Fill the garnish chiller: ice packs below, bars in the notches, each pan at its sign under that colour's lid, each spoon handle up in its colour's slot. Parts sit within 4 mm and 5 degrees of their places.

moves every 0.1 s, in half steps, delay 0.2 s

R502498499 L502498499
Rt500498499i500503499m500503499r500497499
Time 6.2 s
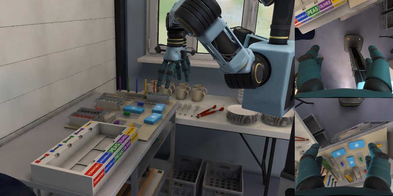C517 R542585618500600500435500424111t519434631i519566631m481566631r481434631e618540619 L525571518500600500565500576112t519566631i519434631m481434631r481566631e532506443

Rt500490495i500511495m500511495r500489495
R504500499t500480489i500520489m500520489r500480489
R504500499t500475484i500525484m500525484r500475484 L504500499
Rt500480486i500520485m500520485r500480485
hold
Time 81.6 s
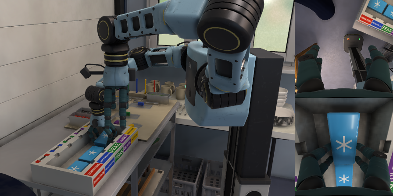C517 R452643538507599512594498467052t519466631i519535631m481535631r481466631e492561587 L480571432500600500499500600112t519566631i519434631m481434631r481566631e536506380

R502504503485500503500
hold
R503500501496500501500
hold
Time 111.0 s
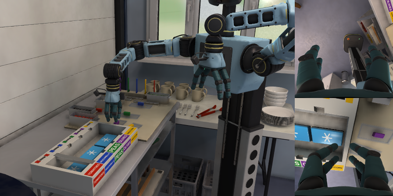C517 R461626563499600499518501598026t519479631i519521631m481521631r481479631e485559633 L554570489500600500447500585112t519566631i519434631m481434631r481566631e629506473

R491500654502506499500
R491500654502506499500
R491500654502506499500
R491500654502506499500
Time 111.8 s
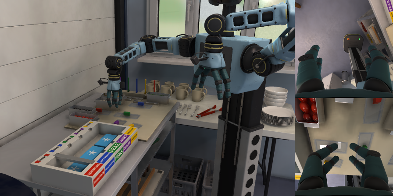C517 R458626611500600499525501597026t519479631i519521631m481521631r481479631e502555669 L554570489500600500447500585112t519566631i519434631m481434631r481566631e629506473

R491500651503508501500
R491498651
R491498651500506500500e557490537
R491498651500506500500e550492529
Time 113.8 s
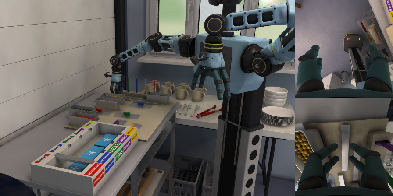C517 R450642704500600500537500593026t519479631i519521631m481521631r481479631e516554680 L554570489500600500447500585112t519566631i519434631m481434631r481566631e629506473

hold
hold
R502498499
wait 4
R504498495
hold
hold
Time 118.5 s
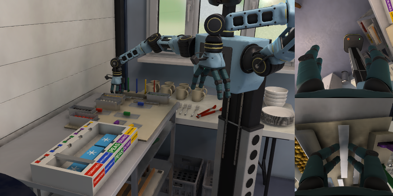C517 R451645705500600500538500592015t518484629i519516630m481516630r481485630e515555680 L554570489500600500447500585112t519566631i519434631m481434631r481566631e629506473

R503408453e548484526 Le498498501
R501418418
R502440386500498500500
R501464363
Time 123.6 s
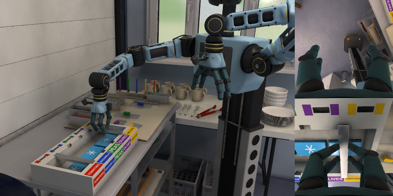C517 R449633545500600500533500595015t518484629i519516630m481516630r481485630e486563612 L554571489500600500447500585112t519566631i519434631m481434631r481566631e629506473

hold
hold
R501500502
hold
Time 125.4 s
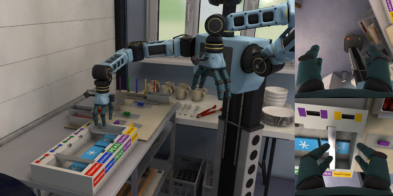C517 R451626558499600499521501598075t518453632i519544633m481544632r481456632e484559624 L555571489500600500447500585112t519566631i519434631m481434631r481566631e629506473

R522498636502460499500t500470483i500531482r500468482
R522500636502462499500m500519487
R522500636502462499500
R523500638502462499500
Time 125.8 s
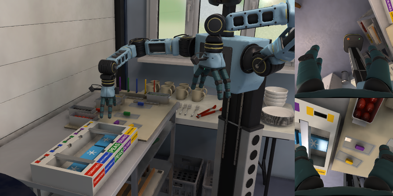C517 R454625579499600499500501600111t518409616i519589617m481590617r481411617e488557644 L554571489500600500447500585112t519566631i519434631m481434631r481566631e629506473

R523502638502460499500
R523502638502460499500i500502498m500501499
R522502636502462499500
R522500636502462499500
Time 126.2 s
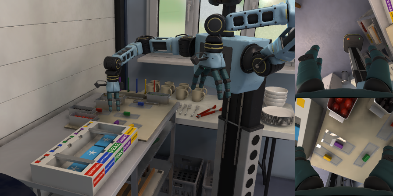C517 R457625600499600499479501598111t518408614i519592615m481592614r481409615e497556662 L554570489500600500447500585112t519566631i519434631m481434631r481566631e629506473

R521500634502462499500
R523500633502462499500
R523500633502462499500
R523500633502462499500
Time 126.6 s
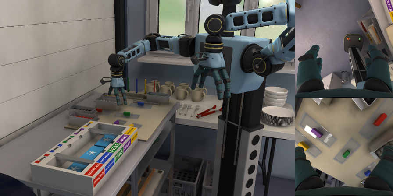C517 R460626622499600499459500591111t518408614i519592615m481593614r481409615e509554676 L554570489500600500447500585112t519566631i519434631m481434631r481566631e629506473

R521502634502462499500e581490543
R523502633502462499500e576494536
R523504633500462500500
R523506633500462500500
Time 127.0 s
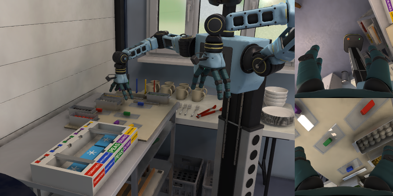C517 R463626643500600499441500581111t518408614i519592615m481593614r481409615e523551684 L554571489500600500447500585112t519566631i519434631m481434631r481566631e629506473

R523508633500462500500
R523510633502462499500
R520512633503462501500e545498511
R522516632503464501500e536500508
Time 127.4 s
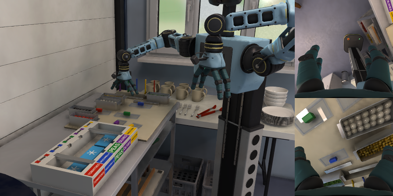C517 R466627664500600499425501566111t518408614i519592615m481593614r481409615e534550689 L554570489500600500447500585112t519566631i519434631m481434631r481566631e629506473

R522522629501464502500e528502506
R523530626500464500500e517506503
R521540616500468500500e508510502
R518548601503472501500
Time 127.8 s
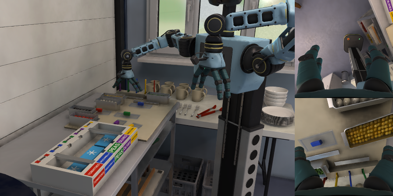C517 R469630685500600499414501550111t518408614i519592615m481593614r481409615e541549690 L554570489500600500447500585112t519566631i519434631m481434631r481566631e629506473

R513558575503478501500
R510564551503484501500
R506560527
R503548512
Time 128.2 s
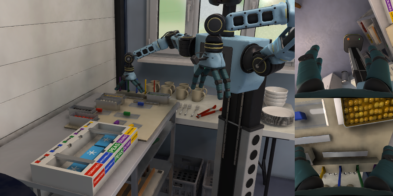C517 R472639700501600499407501537111t518408614i519592615m481593614r481409615e541551690 L554570489500600500447500585112t519566631i519434631m481434631r481566631e629506473

R502530503
hold
hold
hold
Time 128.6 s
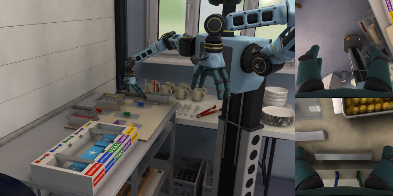C517 R472646703500600499406501534111t518408614i519592615m481593614r481409615e537553689 L554570489500600500447500585112t519566631i519434631m481434631r481566631e629506473

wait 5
R505498497
hold
hold
hold
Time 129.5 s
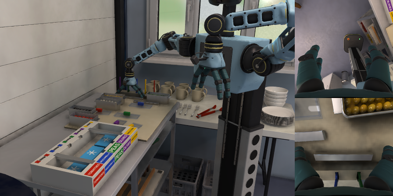C517 R472647703500600499406500534111t518408614i519592615m481593614r481409615e536553689 L554570489500600500447500585112t519566631i519434631m481434631r481566631e629506473

hold
R503500501491500504500e510510501
R507500503481500508500e522536505
R507502503481500508500e531546504
Re525548502
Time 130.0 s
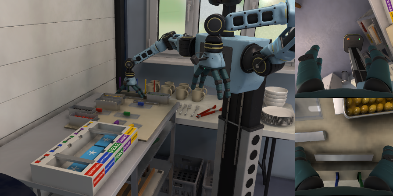C517 R472647702500600499406500534111t518408614i519592615m481593614r481409615e537553689 L554570489500600500447500585112t519566631i519434631m481434631r481566631e629506473

R504504499492500503500
R503504498e509528499
R503510498e509532496
R503514498e513544494
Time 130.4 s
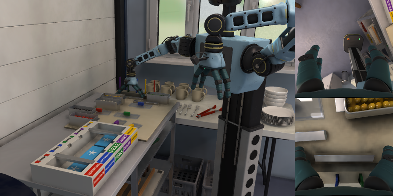C517 R472647703497599490406500534111t518408614i519592615m481593614r481409615e541560690 L554570489500600500447500585112t519566631i519434631m481434631r481566631e629506473

R503518498
R502518496
hold
R501506497
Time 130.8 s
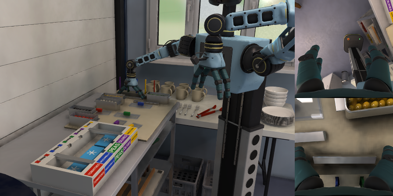C517 R473649703497599489406500534111t518408614i519592615m481593614r481409615e543565689 L554570489500600500447500585112t519566631i519434631m481434631r481566631e629506473

R502502499
hold
hold
Rt500506504i500494504m500494504r500505503
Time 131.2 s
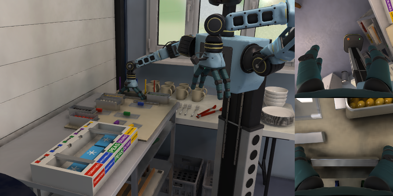C517 R472651702497599489406501534111t518408614i519592615m481593614r481409615e542566689 L554570489500600500447500585112t519566631i519434631m481434631r481566631e629506473

hold
Ri500495503m500494504
Rt500502502i500495504m500495504r500506504
Rm500495504
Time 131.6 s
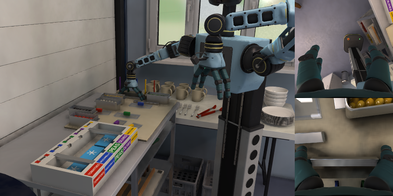C517 R472651702496599489406500534111t518413618i519587618m481590616r481412618e542566689 L554570489500600500447500585112t519566631i519434631m481434631r481566631e629506473

R502498499t500501500i500501500m500496503r500502501
R497496499500502500500t500500499m500495503
R491494501500504500500t500500499i500502498m500494504r500502501
R484490501m500493504
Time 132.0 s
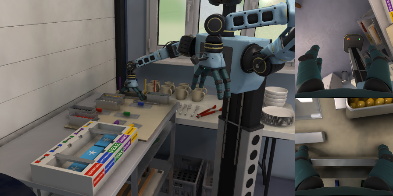C517 R473651702497599489406500534111t518414619i519585620m481590616r481413618e542566689 L554570489500600500447500585112t519566631i519434631m481434631r481566631e629506473

R474488500500506500500
R466486499500508500500m500495503r500503502
R457490497500510500500
R453494497500512500500m500499501r500503502
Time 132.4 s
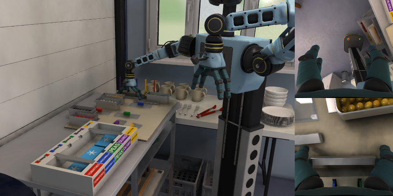C517 R470650702497599490407501536111t518416620i519586619m481585619r481413618e540566688 L554570489500600500447500585112t519566631i519434631m481434631r481566631e629506473

R452498496501512502500t500498499m500502499
R453498495501510502500m500503498r500501500
R460500493r500499499
R468502495
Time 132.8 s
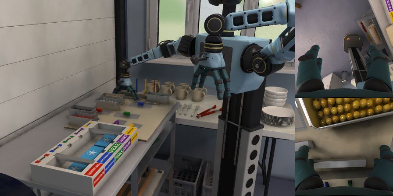C517 R462649702496599490409501542111t518415619i519586619m481584620r481415620e533565687 L554570489500600500447500585112t519566631i519434631m481434631r481566631e629506473

R478504495r500498499
R484508498e471488488
R492508498e470484491
R497508499e476480492
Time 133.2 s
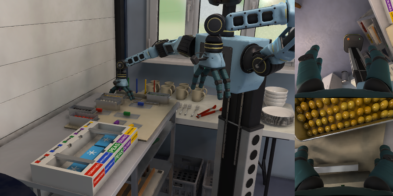C517 R457650701496599490410501544111t518414619i519586619m481585619r481415619e526564684 L554570489500600500447500585112t519566631i519434631m481434631r481566631e629506473

Re482482495
R502502499
hold
hold
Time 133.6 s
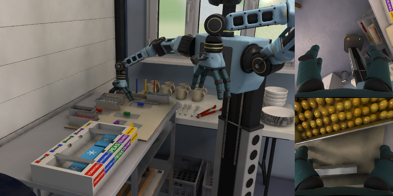C517 R456651701496599490410501544111t518414619i519586619m481585619r481414619e522561683 L554570489500600500447500585112t519566631i519434631m481434631r481566631e629506473

hold
hold
R503494501t500506504i500494504m500494504r500506504
R503488501t500512508i500488508m500488508r500512508
R504478499i500488508m500488508r500512508
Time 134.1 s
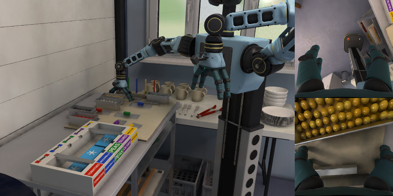C517 R455651701496599490410501544111t518414619i519586619m481585619r481414619e521560683 L554570489500600500447500585112t519566631i519434631m481434631r481566631e629506473

R507472500t500509505i500490506m500490506r500509506
R513466501502498499500t500515506i500486507m500486507r500514507
R519466507504498499500i500486505m500487505r500514505
R528472510506496498500i500488504m500488504r500514504
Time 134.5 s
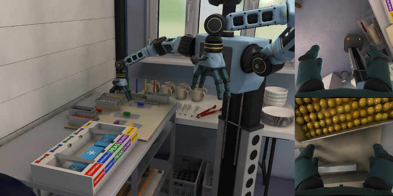C517 R456648701496599490410501544111t518426627i519574627m481574627r481425627e523560684 L554570489500600500447500585112t519566631i519434631m481434631r481566631e629506473

R537480516508494497500t500512501i500490501m500490501r500510501
R544486519509492496500t500513500i500487500m500487500r500513500
R545492521509492496500t500509500i500491500m500491500r500508500
R544496519509492496500t500509501i500484502m500484502r500517502
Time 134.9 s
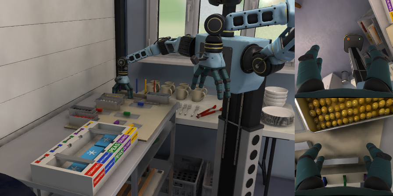C517 R460644703497600493409500542102t518442631i519560631m481560631r481440631e529560686 L554570489500600500447500585112t519566631i519434631m481434631r481566631e629506473

R540498517508494497500t500502500i500496500m500497500r500504500
R532498512506496498500t500511501i500485501m500486501r500515501
R524498508506496498500t500499500i500502499m500502499r500497499
R517498503
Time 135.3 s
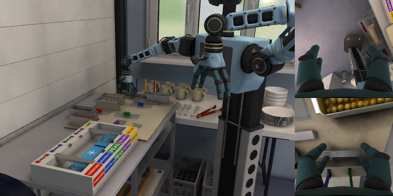C517 R466644706499600498407500538080t518451631i519548632m481548632r481453632e535559688 L554570489500600500447500585112t519566631i519434631m481434631r481566631e629506473

R511498502
hold
hold
hold
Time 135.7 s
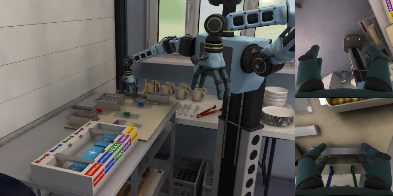C517 R469644707500600500407500536082t518451632i519549631m481549631r481451631e537559689 L554570489500600500447500585112t519566631i519434631m481434631r481566631e629506473

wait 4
R504500499
R504504499
R504508499
R504510499
R502510499
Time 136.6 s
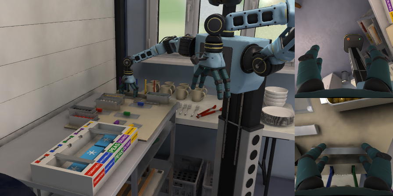C517 R469645707500600500407500536083t518450632i519550631m481549631r481450631e537559689 L554570489500600500447500585112t519566631i519434631m481434631r481566631e629506473

R502508499
R502506499
R502504496
R499504491
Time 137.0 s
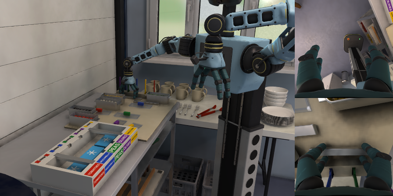C517 R469646707500600500407500537083t518450632i519550631m481549631r481450631e537559689 L554570489500600500447500585112t519566631i519434631m481434631r481566631e629506473

R498502487
R496502483
R495502482
R494502480m500501500
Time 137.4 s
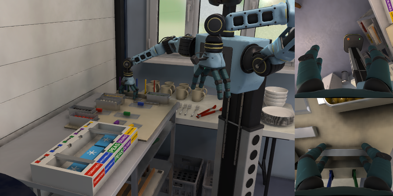C517 R469647706500600500407500537083t518450632i519550631m481550631r481450631e536559689 L554570489500600500447500585112t519566631i519434631m481434631r481566631e629506473

R495500482
hold
R499498491r500501500
hold
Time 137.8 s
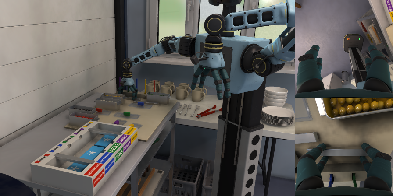C517 R468647703500600500407500536083t518450632i519550631m481550631r481450631e535559689 L554570489500600500447500585112t519566631i519434631m481434631r481566631e629506473

hold
hold
hold
R503474498t500511500i500488500m500489500r500512500
R503448498500502500500
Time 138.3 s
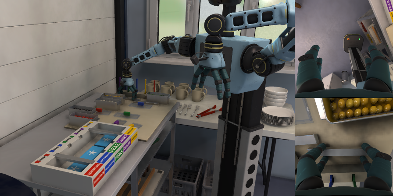C517 R467648703500600500407500536083t518450632i519550631m481550631r481450631e535559688 L554570489500600500447500585112t519566631i519434631m481434631r481566631e629506473

R503416498500512500500t500510500i500488500m500489500r500512500e532490508
R504396499500522500500t500511500i500488500m500489500r500512500e532488508
R504398499500534500500t500511500i500488500m500488500r500512500e526492507
R506416501500542500500t500511500i500488500m500488500r500512500
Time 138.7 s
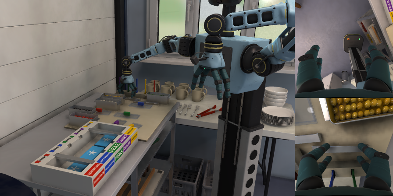C517 R467641702500600500407500538063t518460632i519540631m481541631r481460631e538558689 L554570489500600500447500585112t519566631i519434631m481434631r481566631e629506473

R504440499499546498500t500512500i500488500m500488500r500512500
R504458499499550498500t500506500i500495500m500493500r500505500
R503472498500550500500t500506500i500495500m500494500r500505500
R504482499500550500500t500504499i500496499m500496499r500504499
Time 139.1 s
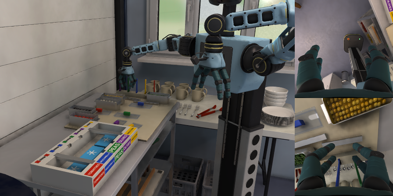C517 R468628702500600500417500556038t518473632i519527631m481529632r481473631e542556690 L554571489500600500447500585112t519566631i519434631m481434631r481566631e628506473

R506490498500550500500t500509498i500488497m500488497r500512497
R506494498500550500500t500501500i500498500m500498500r500502500e503504501
R505498497500550500500
R503502498500550500500i500504501m500503501
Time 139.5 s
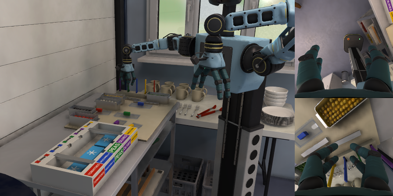C517 R468624702500600500435500576024t518480631i519521631m481522631r481479631e542555690 L554570489500600500447500585112t519566631i519434631m481434631r481566631e628506473

R503506498500550500500t500498500
R504508499500550500500
R506510498500550500500r500499500
R506512498500550500500e500506500
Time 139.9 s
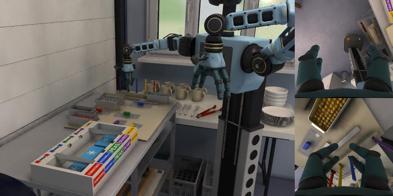C517 R468624702500600500459500591025t518479631i519521631m481521631r481480631e543556690 L554570489500600500447500585112t519566631i519434631m481434631r481566631e629506473

R506514498500550500500e504508499
R506516498500550500500
R504520499500550500500
R504524499500550500500
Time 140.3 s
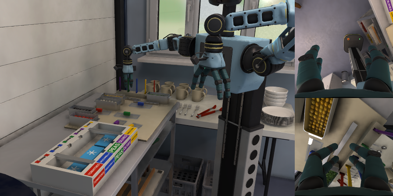C517 R469627702500600499485501599026t518479631i519521631m481521631r481479631e543556690 L554570489500600500447500585112t519566631i519434631m481434631r481566631e629506473

R503530498501548502500
R505536497501546502500
R505546497501542502500
R504552499500536500500e491512497
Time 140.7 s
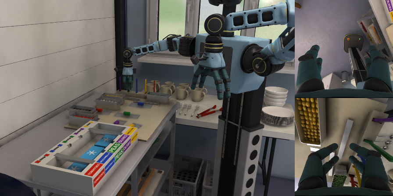C517 R469630702500600499513501599026t518479631i519521631m481521631r481479631e542556690 L554570489500600500447500585112t519566631i519434631m481434631r481566631e629506473

R504552499500526500500
R504546499500516500500
R502530499
R502516499
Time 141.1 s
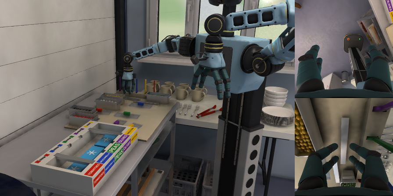C517 R469639702500600500533500594026t518479631i519521631m481521631r481479631e541558690 L554570489500600500447500585112t519566631i519434631m481434631r481566631e629506473

hold
hold
hold
hold
